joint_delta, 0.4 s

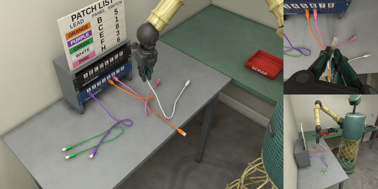R joints 141 38 21 117 -72 -50 103, 667 -313 187, 7 -10 -99, -79 -61 0, 12. Torso joints 720. Base. Camera 496 615 1029, 14 -68 -72, -98 -18 -2

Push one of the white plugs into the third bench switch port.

R407451591402517496328488 B500500500
